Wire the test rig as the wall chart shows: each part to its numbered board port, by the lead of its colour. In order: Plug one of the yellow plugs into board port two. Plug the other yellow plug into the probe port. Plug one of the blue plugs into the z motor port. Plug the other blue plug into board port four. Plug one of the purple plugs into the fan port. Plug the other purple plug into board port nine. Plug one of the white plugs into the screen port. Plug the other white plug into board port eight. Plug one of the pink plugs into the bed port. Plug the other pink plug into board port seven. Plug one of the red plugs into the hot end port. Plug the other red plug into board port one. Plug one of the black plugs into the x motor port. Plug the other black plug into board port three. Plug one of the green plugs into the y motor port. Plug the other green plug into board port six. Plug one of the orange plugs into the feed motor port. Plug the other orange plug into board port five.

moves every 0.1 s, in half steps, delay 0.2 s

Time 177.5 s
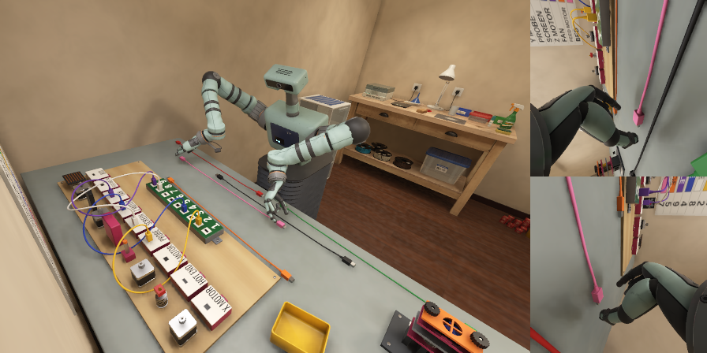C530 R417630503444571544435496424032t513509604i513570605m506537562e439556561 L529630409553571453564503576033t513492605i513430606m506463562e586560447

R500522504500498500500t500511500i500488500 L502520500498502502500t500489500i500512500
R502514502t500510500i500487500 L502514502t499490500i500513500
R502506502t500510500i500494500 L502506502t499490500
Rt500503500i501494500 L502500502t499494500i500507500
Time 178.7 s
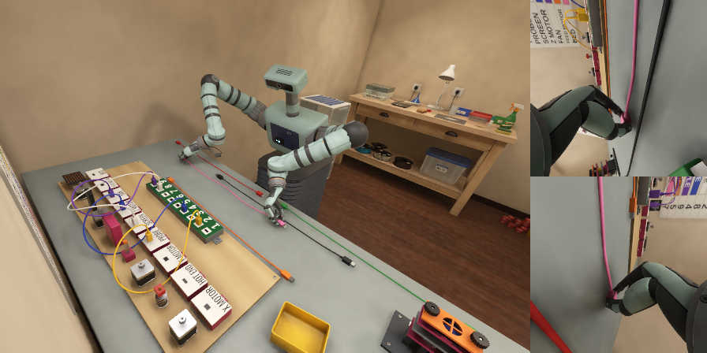C530 R418635503444571542437496422004t513527604i513550605m506537560e438558560 L529635408551571451566504575004t512474604i514451605m506463560e585561447

R502452498482512499500 L485450521499488516500
R498458498470520498500m500500497 L476458528498480528500
R494466500462528497500 L472466534499472538500m500500498
R492468501458532497500 L472468536499470544500
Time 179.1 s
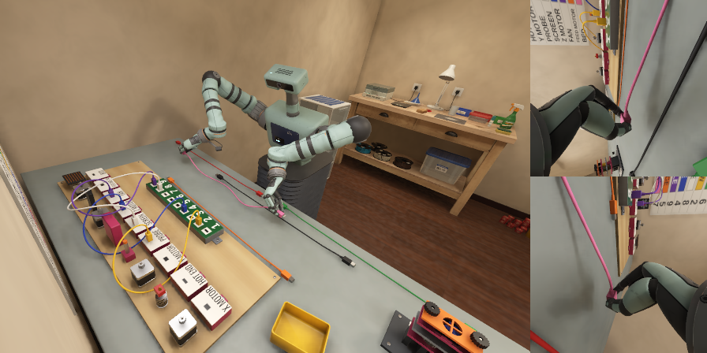C530 R419625502447575539432490427004t513527604i513550605m506537556e439554564 L526625412547575454560511579004t513473604i513450605m506463557e585557449

R494468502456532497500m500501498 L471468538499470546500
R494470502454530497500 L471470538499470544500m500500498
R494470502454530497500 L471470538499468544500
R494472504456532495500 L471470540499468544500
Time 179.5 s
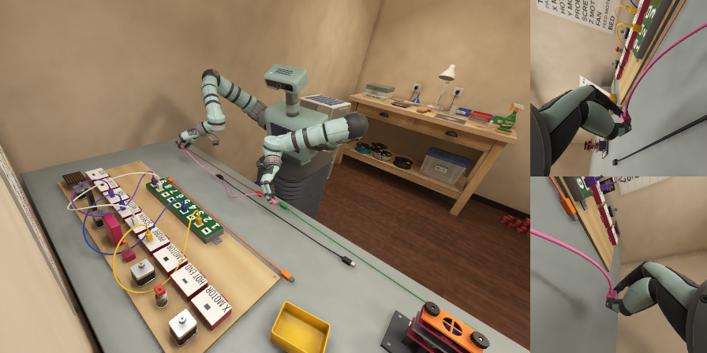C530 R417619501457587524417472452004t513527604i513550605m506537554e437554569 L518619420529588462534528590004t513473604i513450605m506463555e582556450

R494472502456532495500 L471470540499470544500
R494470502456532497500 L473472540499470544500e469486514
R496470502456532497500e498502506 L473472538499470544500
R496472504456530497500e502494506 L471470538497470544500
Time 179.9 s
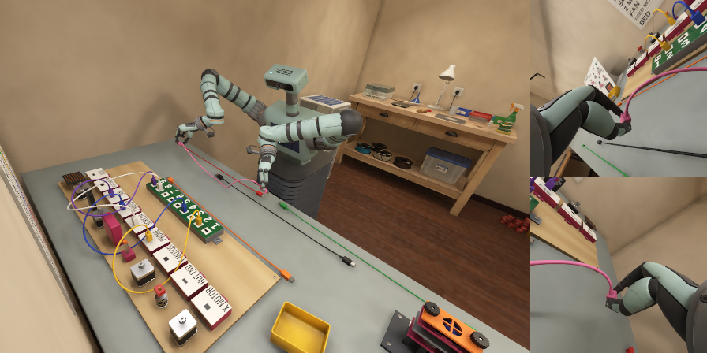C530 R416613500464593501408465485004t513527604i513550605m506538553e435555572 L511613428507594465500535594004t513473604i513450605m506463553e576553452

R496472502456530497500 L471472540499470544500e463486518
R498472502456532497500 L473474540499468544500
R496472502456532497500e502496502 L471472540499468544500
R496472502456532497500e504494502 L471472540499470544500e463492518
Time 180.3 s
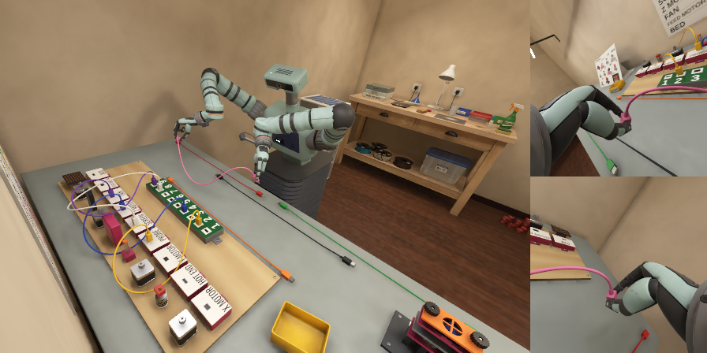C530 R415608499465591478407469519004t513527604i513550605m506538553e435554575 L503607436483591462467531589004t513473604i513450605m506463553e569550455

R498472502456532497500e498502502 L473474540499470544500e463492520
R498474502456530497500e496506500 L473474540499470544500e463494520
R498476500458530497500e502498498 L473476538499470544500e462492524
R498480500466524498500e502498494 L478480533498476536500
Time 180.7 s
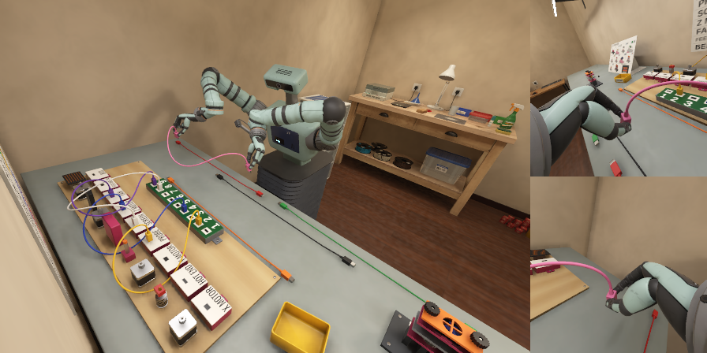C530 R413602499460581458415484550004t513527604i513550605m506538553e435553576 L496602445464581455439516577004t513473604i513450605m506463553e562547460

R500484500476516498500e500502496 L484484523498484524500
R502490500486510499500 L493490512499492512500
hold
R502494500500500500500
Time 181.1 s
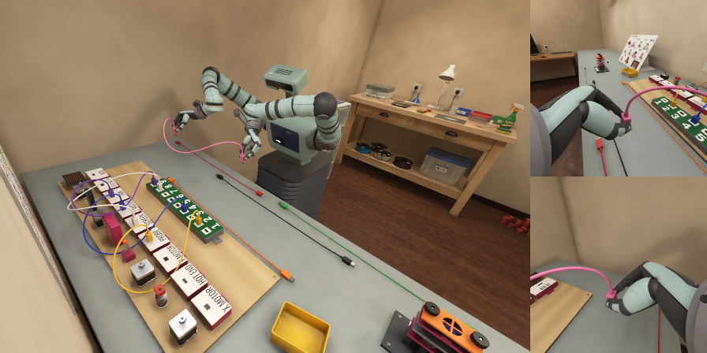C530 R412598498454571447424499565004t513527604i513550605m506538553e436553576 L491598451454571447425501566004t513473604i513450605m506463553e557546463

hold
hold
hold
R504498500 L502498500
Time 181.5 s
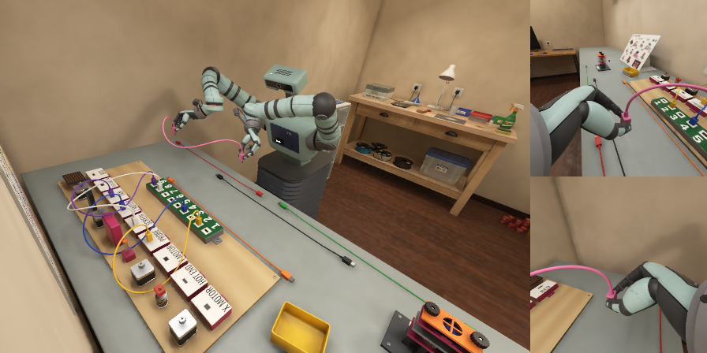C530 R412598498454571447424500566004t513527604i513550605m506538553e436553576 L491598451453571447425500566004t513473604i513450605m506463553e557546463

R506496498
L504498500
hold
hold
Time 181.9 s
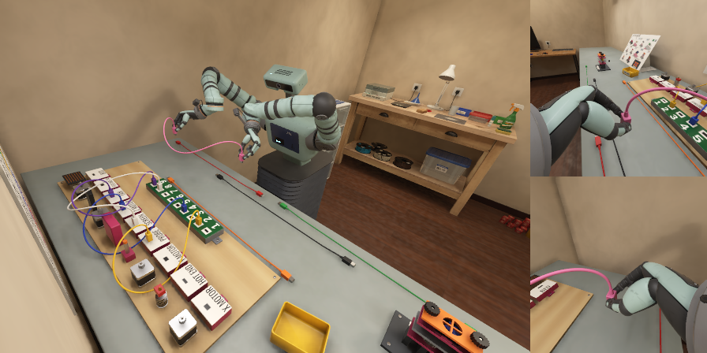C530 R413598498454571447424500565004t513527604i513550605m506538553e436553576 L491598451454571447425500566004t513473604i513450605m506463553e557546463

hold
hold
B502500500
B510499500
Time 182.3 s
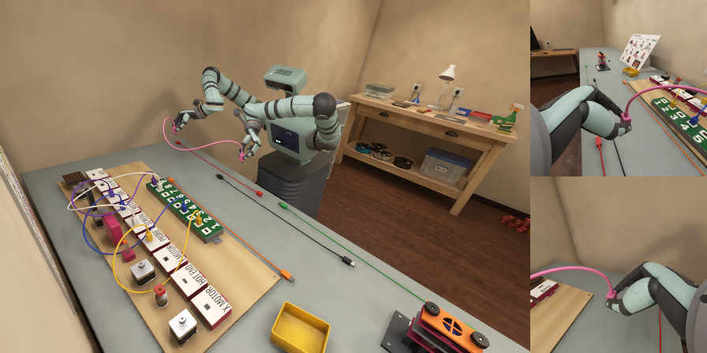C530 R413598498454571447424500565004t513527604i513550605m506538553e436553576 L491598451454571447425500566004t513473604i513450605m506463553e557546463

R500498500 B521497501
L494502496502500500500 B531495501
B540494501
B547494501
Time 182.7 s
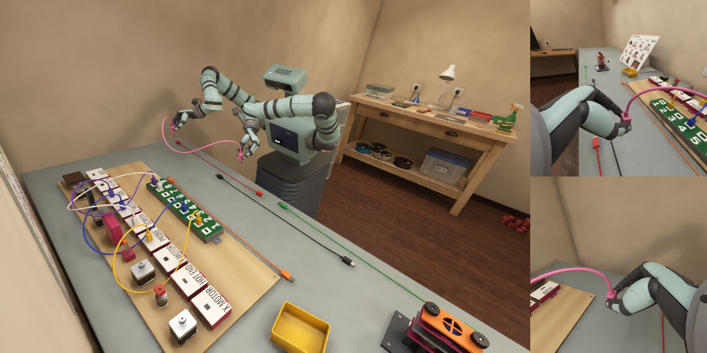C530 R409597494454570446424500565004t513527604i513550605m506538553e429553570 L487597447453570446425500566004t513473604i513450605m506463553e551547457

L504496502 B552494501
B555493501
B555492501
B553493501
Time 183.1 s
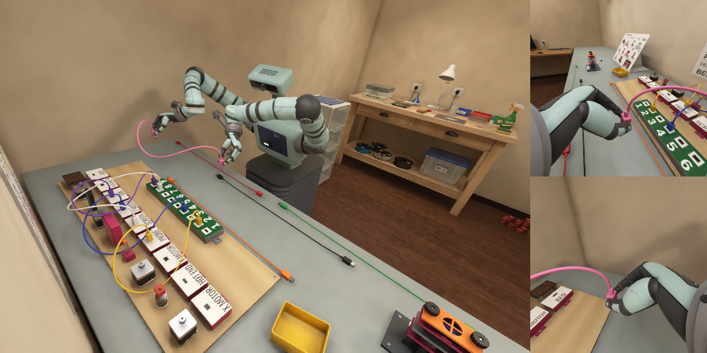C530 R392598479454571447424500565004t513527604i513550605m506538553e413553554 L470598432454571447425500566004t513473604i513450605m506463553e534547442

B549494501
B543494501
B534495501
B525497501
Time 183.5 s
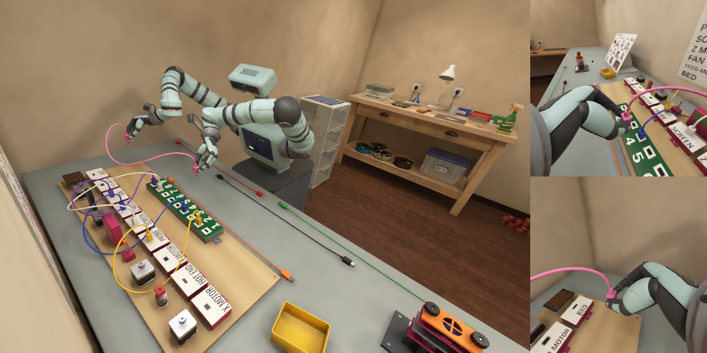C530 R375598463454571446424500565004t513527604i513550605m506538553e396553540 L453598416454571447424500565004t513473604i513450605m506463553e518546427

B514498500
hold
hold
hold
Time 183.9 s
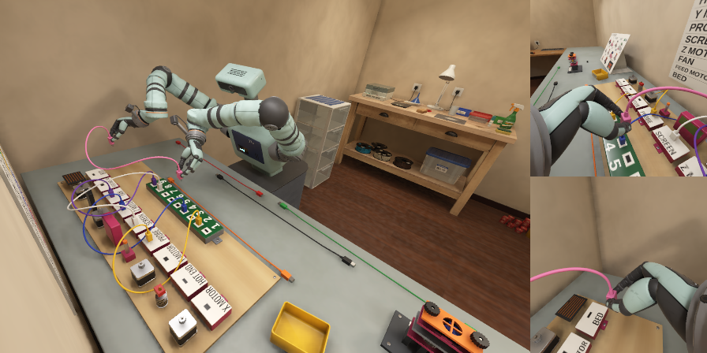C530 R368598456454571446424500565004t513527604i513550605m506538553e391552535 L446598410454571447424500565004t513473604i513450605m506463553e513546423

hold
hold
hold
hold
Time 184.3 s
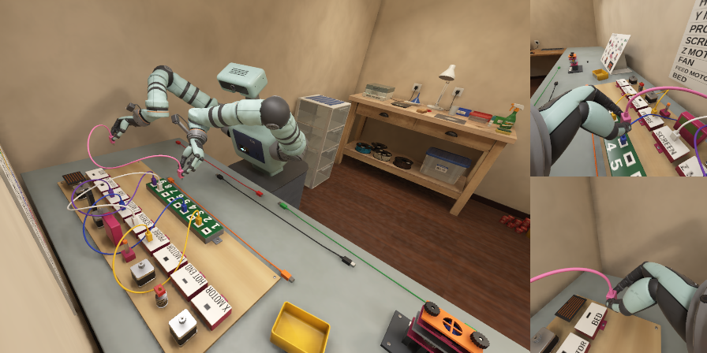C530 R368598457454571446424500565004t513527604i513550605m506538553e391553535 L447598410454571447424500565004t513473604i513450605m506463553e513547423

hold
hold
R502498500 L502498500
hold
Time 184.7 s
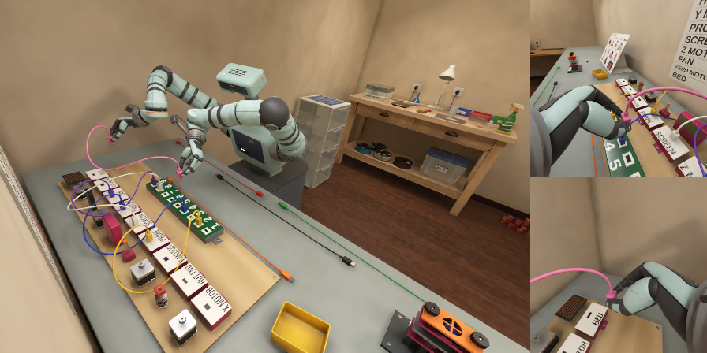C530 R368598457454571446424500565004t513527604i513550605m506538553e391553535 L447598410454571447424500565004t513473604i513450605m506463553e513546423

hold
hold
R487510489t503515495
R470530476500502500500e494522468
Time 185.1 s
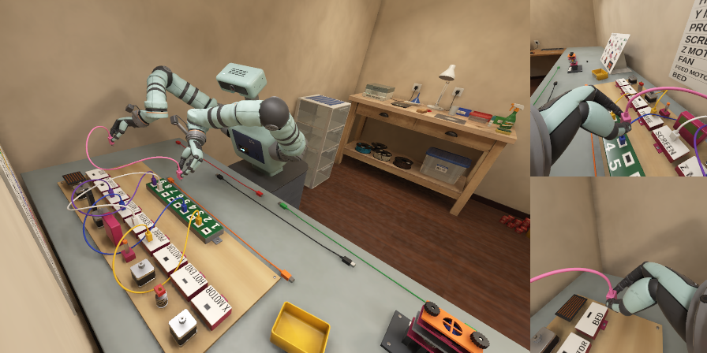C530 R368598456454571446424500565004t513527604i513550605m506538553e391553535 L447598410454571447424500565004t513473604i513450605m506463553e513546423

R454550463500502502500e495528456
R449560454498502502500e493538449
R459558459e491546451
R472552472
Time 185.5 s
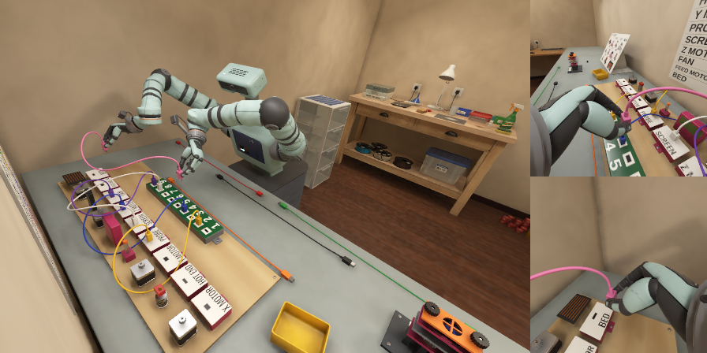C530 R360607450453571447425499566004t514527604i513550605m506538553e390558526 L447598410454571447424500565004t513473604i513450605m506463553e513546423

R483536485
R492518493
R500506498
hold
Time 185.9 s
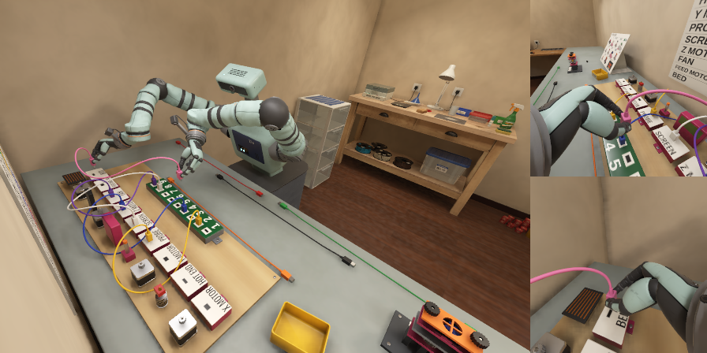C530 R354617444453570447425500566004t514527604i513550605m506538553e389565521 L447598410454571447424500565004t513473604i513450605m506463553e513546423

hold
hold
hold
hold
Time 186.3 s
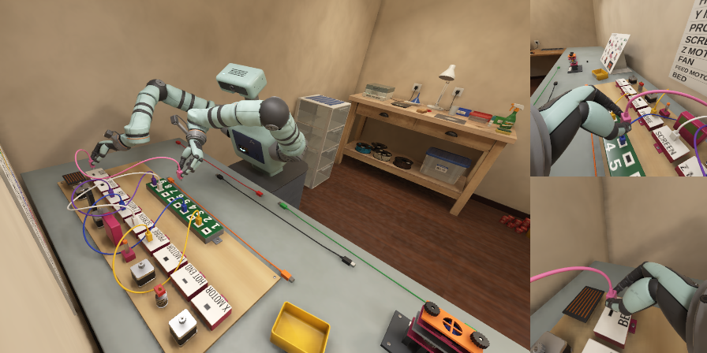C530 R354618444453570447425500566004t514527604i513550605m506538553e389565521 L447598410454571447424500565004t513473604i513450605m506463553e513547423

hold
hold
hold
hold
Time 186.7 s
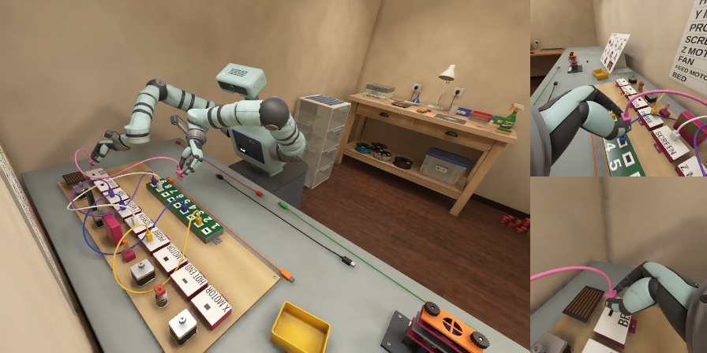C530 R354618444453570447425500566004t514527604i513550605m506538553e389565521 L447598410454571447424500565004t513473604i513450605m506463553e513547423

R500502500
R498510498502498500500
R498516498
R498518500502498500500
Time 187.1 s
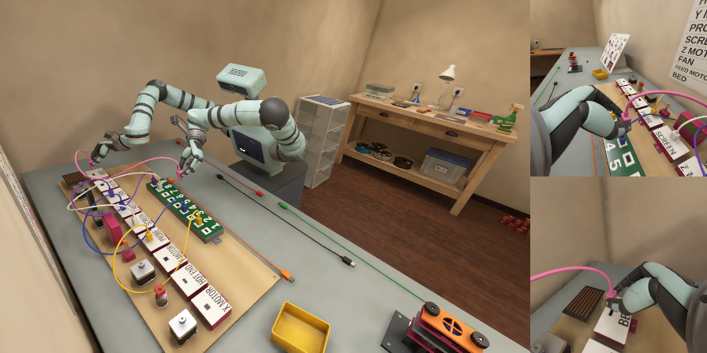C530 R354619443453570447425500566004t514527604i513550605m506538553e388566521 L447598410454571447424500565004t513473604i513450605m506463553e513547423

R500514500
R502510500t501514495
R502508502500502500500
R502506502e503504486
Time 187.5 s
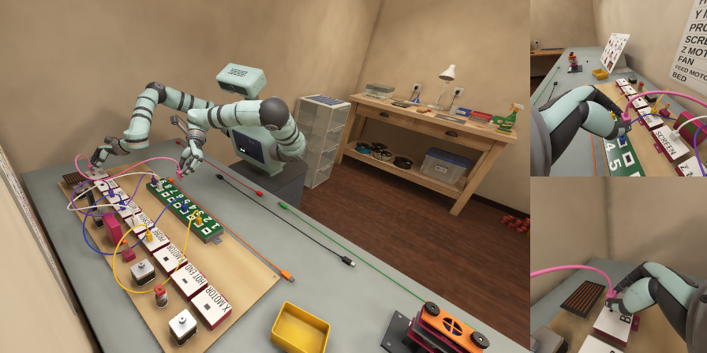C530 R353623443454571447424499565004t514527604i513550605m506538553e388568520 L447598410454571447424500565004t513473604i513450605m506463553e513547423

R502506500500502500500e505502484
R502506500e505502484
hold
hold
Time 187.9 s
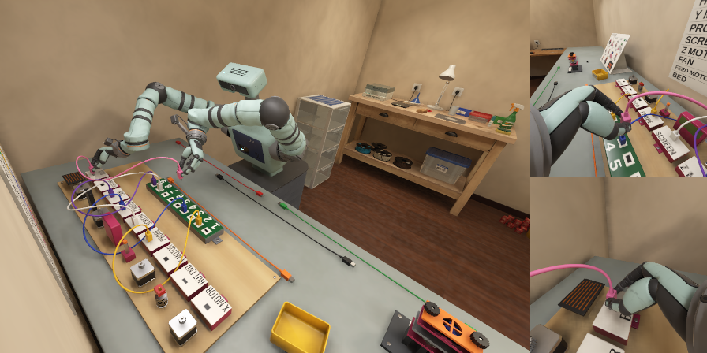C530 R353625443453571448425499566004t514527604i513550605m506538553e389567518 L447598410454571447424500565004t513473604i513450605m506463553e513546423

hold
hold
R500498500513502491500t499517494i503481493
R498496500523502480500t501527488i506472486
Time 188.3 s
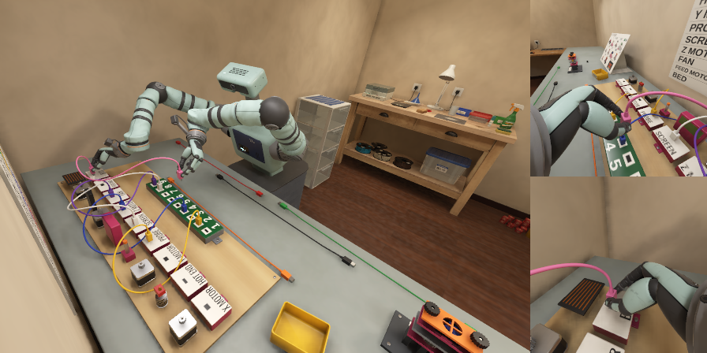C530 R353625443453572449425499566004t515527604i513550605m506538553e389567518 L447598410454571447424500565004t513473604i513450605m506463553e513546423

R500496498526502476500t502531484i507468482
R500498498526502476500t502532484
R500500498526502476500i507468481
R500502498524500478500
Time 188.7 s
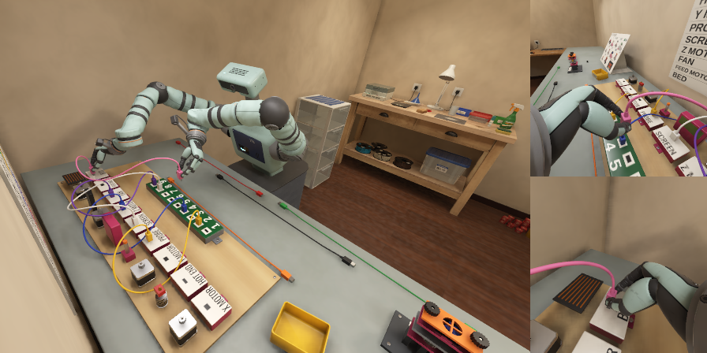C530 R353625443465586463426498567003t515528604i513550605m506538553e392566514 L447598410454571447424500565004t513473604i513450605m506463553e513546423

R500510500515500487500
R502520500504500494500
R502526502
R498524500
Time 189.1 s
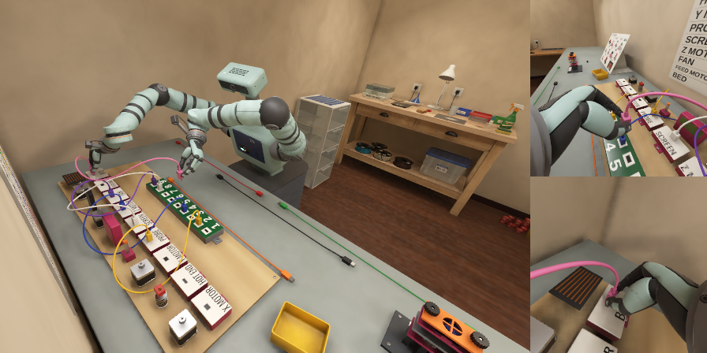C530 R353627443474593473426499567003t514528604i513550605m506538553e393567510 L447598410454571447424500565004t513473604i513450605m506463553e513546423

R500516500
hold
R498506500
R500500502
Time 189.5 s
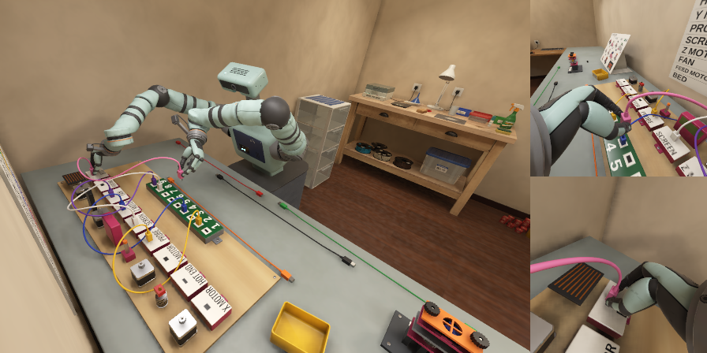C530 R353628443473592472426499567003t514528604i513550605m506538553e393568510 L447598410454571447424500565004t513473604i513450605m506463553e513546423

R500498502
hold
hold
hold
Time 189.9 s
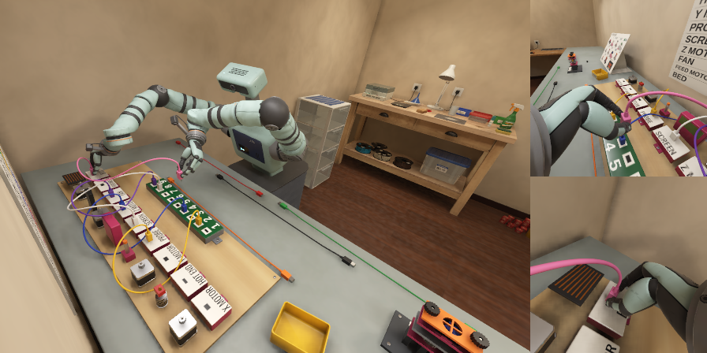C530 R353627442474593473426499567003t513528604i513550605m506538553e393568510 L447598410454571447424500565004t513473604i513450605m506463553e513546423

R502498502t502529486i506470483
R502496502t500522491i504477489m500500499
R502494502t499517494i503481492
R502490502t499514495i502484494
R502488502t499512496i499487495
R502486502t500510497i497489496
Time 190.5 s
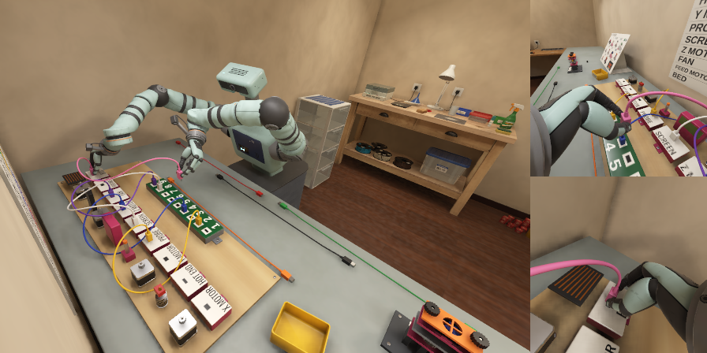C530 R353627443474593473426499567004t513527604i518550606m506538552e393567510 L447598410454571447424500565004t513473604i513450605m506463553e513546423

Rt501509498i500491497
Rt502509498i501492498
Rt502508498i501493498m500500501
R504492502
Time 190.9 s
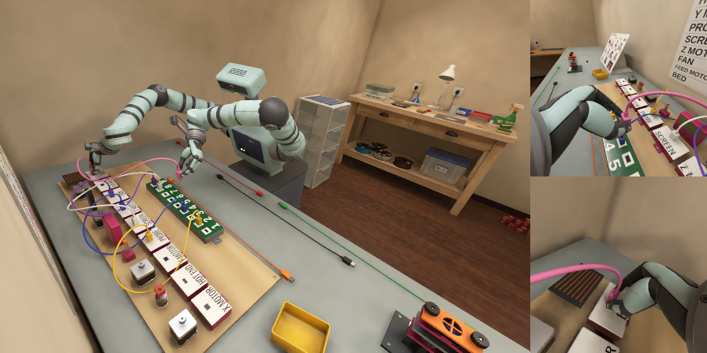C530 R353626442474593473426499567005t511526605i513550606m506538552e393567511 L447598410454571447424500565004t513473604i513450605m506463553e513546423

Rt502506498i501495498 Lt503486496i503515494m500499499
Rt500502500i500498500
Rt500499500i500501500m500500499
Rt500499500i500501500
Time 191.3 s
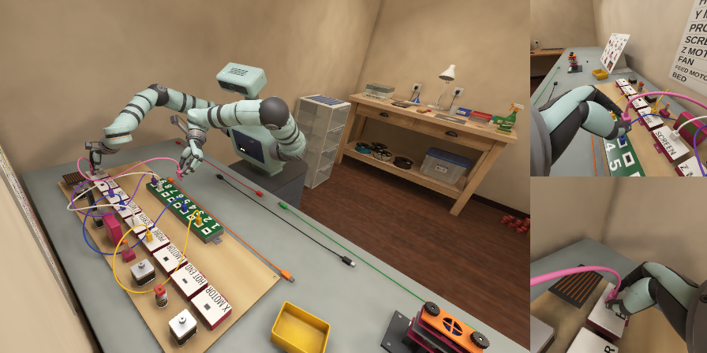C530 R353626443474593473426499567006t512526605i513550606m506538553e393567510 L447598410454571447424500565005t513474604i514450605m506462553e513546423

Rt500498500i500501500
Rt500497500i500502500
Rt500495500i499506500m500500502
Rt501493499i500509499m500500503
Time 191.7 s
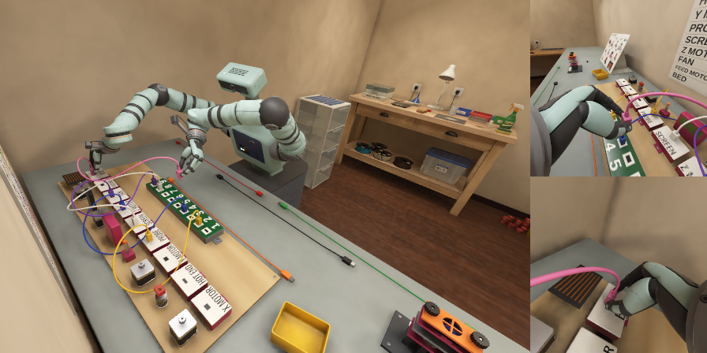C530 R353626443474593473426499567009t511524605i513552606m506538552e393567510 L447598410454571447424500565005t513474604i515451605m506462553e513546423

Rt501496499i500507499m500499507
Rt501498500m499500505
Ri500501500m499500505
Rm500500504
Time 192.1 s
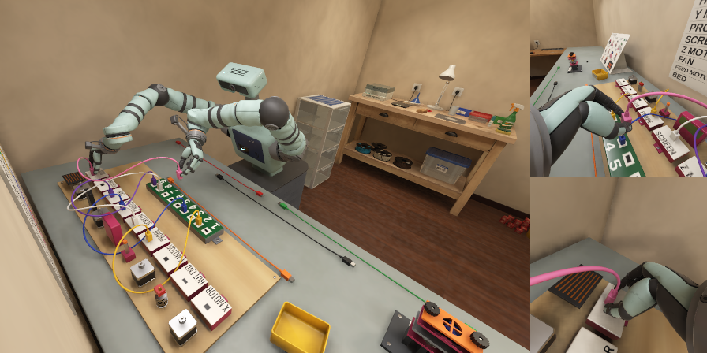C530 R353626443474593473426499567018t512518604i513560605m506537557e393567510 L447598410454571447424500565005t513474604i515451605m506462553e513546423

Rm500499503
R504494504m500500502
R507488509m500500501
R519474517 L498500506
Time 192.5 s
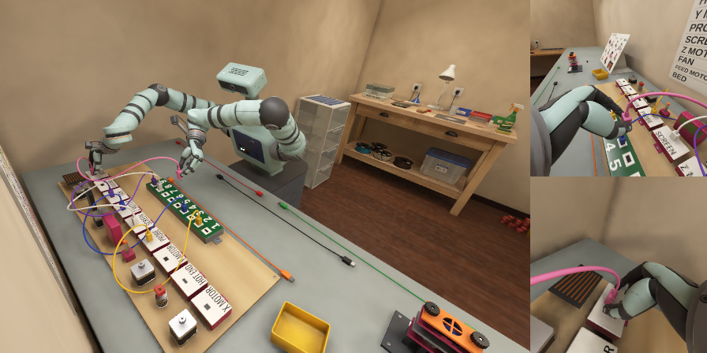C530 R353626443474593473426499567018t512518605i513561605m505536561e393567511 L447598410454571447424500565005t513474604i515451605m506462553e513546423

R528462528502498500500 L491506515
R528454536506492502500 L473520538498496500500
R521454544514484503500 L456536561496494502500e421514545
R511458549524472504500 L443546570496494502500
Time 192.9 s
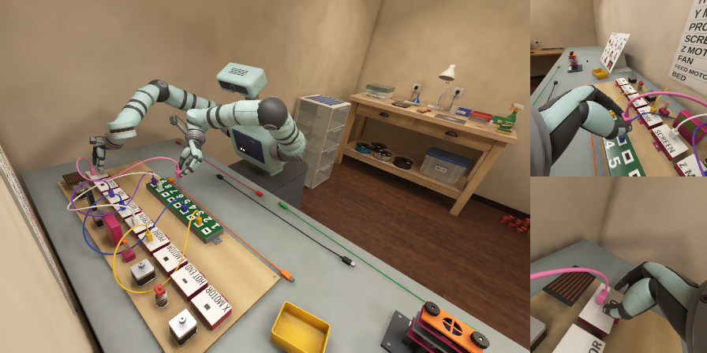C530 R357620447474593473425498566018t512518605i513561605m505537562e393560517 L445600412454571446424500565005t513474604i515451605m506462553e507547425

R505460552532464504500 L441550566496496502500
R503460552536460504500 L453552539496498502500e433536540
R505460552536458504500 L469550510e454536521
R507460553536456504500e498480554 L484538495500500500500
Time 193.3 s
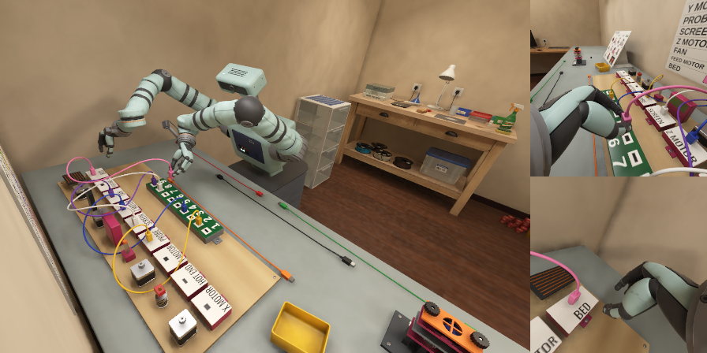C530 R359611458475596486412484545018t512518605i513561605m505537562e394551528 L432611426456568442421502561005t513474604i515451605m506462553e489553437

R505462550536456506500e492494558 L493526491
R503462552536458506500e488502561 L496512494
R504464554536458506500e488508563
R504462554536458506500e488516565
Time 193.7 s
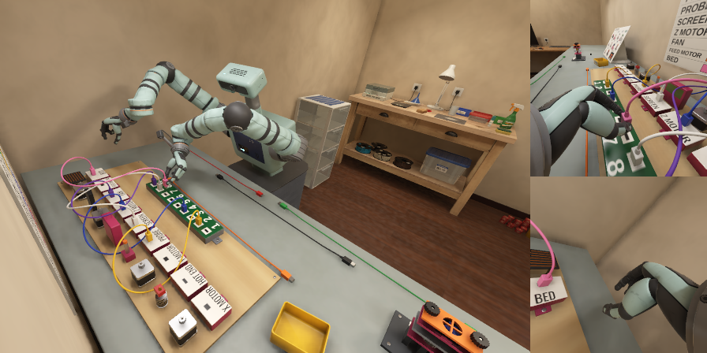C530 R359603471473596503404472507018t512518605i513561605m505537562e392548543 L428619425457568441421502561005t513474604i515451605m506462553e486558437

R507464553536460504500e486526563
R505470540528468504500e489524551
R502478528520476503500e494514534
R503488514512488503500
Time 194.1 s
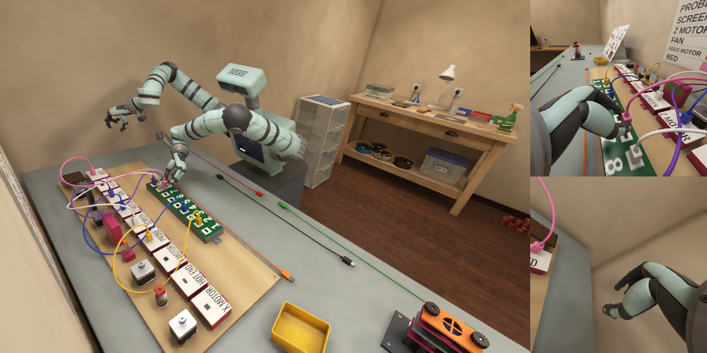C530 R359596483465592518409471470018t512518605i513561605m505537562e390552558 L428619425457568441421502561005t513474604i515451605m506462553e486558437

R504494504
hold
hold
L502502500502500500500
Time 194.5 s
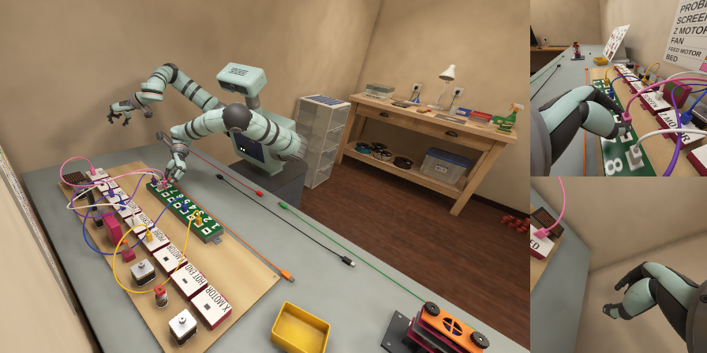C530 R359594485462590521412472461018t512518605i513561605m505537562e390553560 L428619425456568441421502561005t513474604i515451605m506462553e486558437

L502508500504500500500
L502512498504498500500
L502514498504498500500t503485495
L502514498
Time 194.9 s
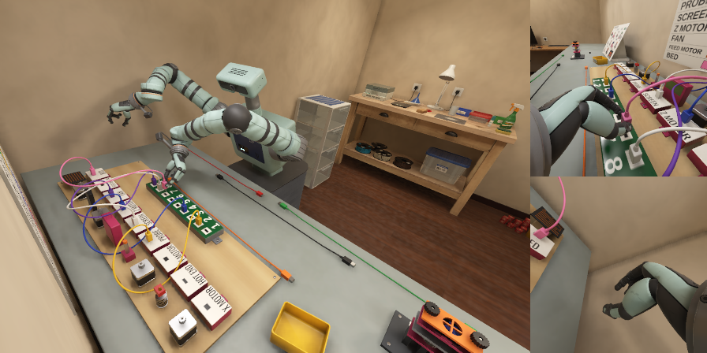C530 R359594485462590521412472461018t512518605i513561605m505537562e390553560 L428621424457569442421501561005t513474604i515451605m506462553e485559436

L504512500
L504510500500502500500
L502506500500504500500
L502504498
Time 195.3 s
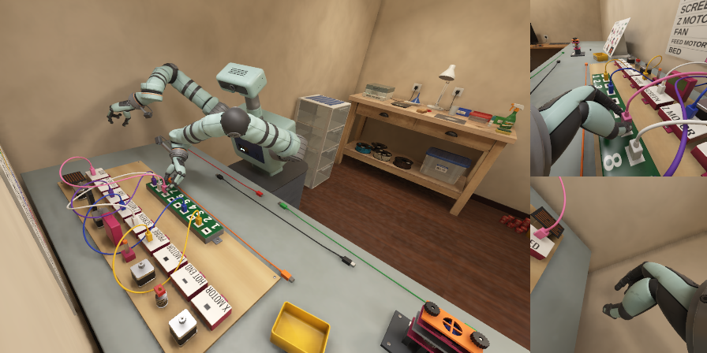C530 R359594485462590521412472461018t512518605i513561605m505537562e390553560 L428624424457570443420500561005t514474604i515451605m506462553e485561435

L502506498500502500500
hold
hold
Lt498487496
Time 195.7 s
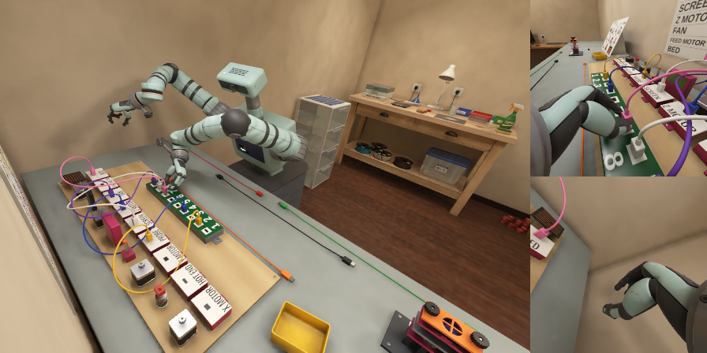C530 R359594485462590521412472461018t512518605i513561605m505537562e390553560 L428625424456570444422500562004t517473604i515450605m506462553e485562434

hold
L500502500502500498500t499483494i502519492
L500498498513500489500t500474488i504528485m500500501
L498496498523502482500t501470485i506532482
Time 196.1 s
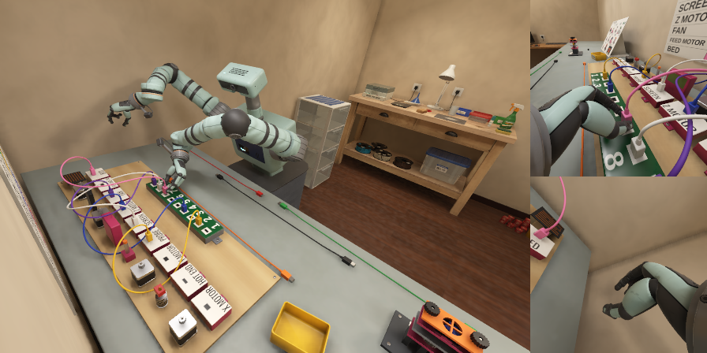C530 R359594485462590521412472461018t512518605i513561605m505537562e390553560 L428625424456570444422500562004t517473604i515450605m506462553e485562434

L498498498528502478500t501470485
L498498498528502478500i507532481
L498500498528500478500t500471485m500500499
L500502498526500478500
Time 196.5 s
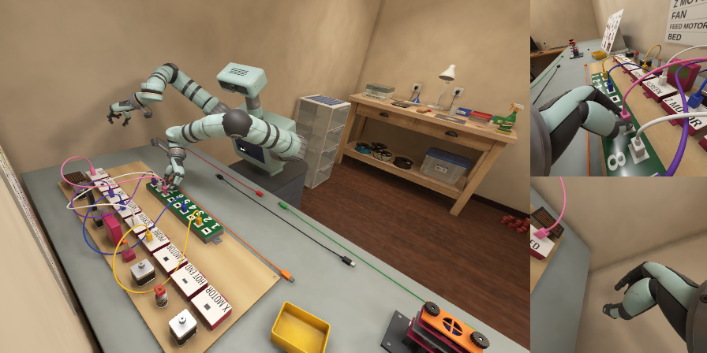C530 R359594485462590521412472461018t512518605i513561605m505537562e390553560 L428625424466584457422501563003t516471604i513450605m506462553e486561433

L502504500517502485500
L502508500
hold
hold
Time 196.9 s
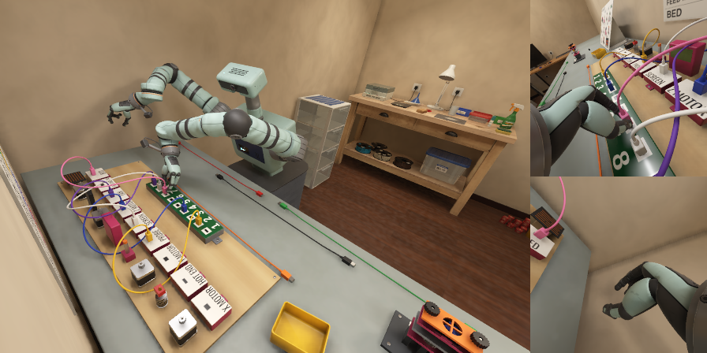C530 R359594485462590521412472462018t512518605i513561605m505537562e390553560 L428625424476592470423501563003t517471603i513450605m506462552e486561433

Lt498472486
hold
L502508500
L502516500
L502524500
L500524498
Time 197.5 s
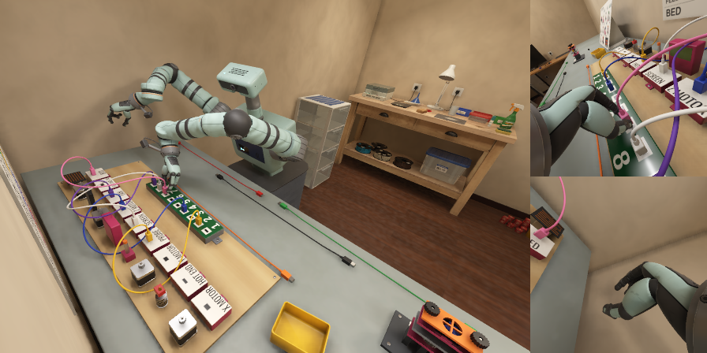C530 R359594485462590521412472461018t512518605i513561605m505537562e390553560 L428625424476592470423501563003t516471603i513450605m506462552e486562433

L500524498
L502518500t503470485
hold
L502508500
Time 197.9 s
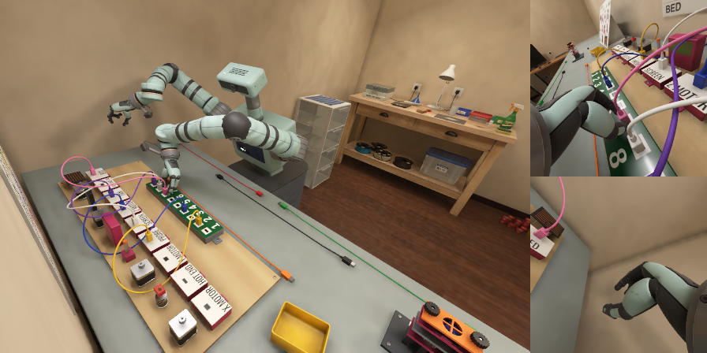C530 R359594486462590521412472462018t512518605i513561605m505537562e390553560 L428628424476592470423501563003t514472604i513450605m506462552e485563432

L502502500
L502502500
L504502500
hold
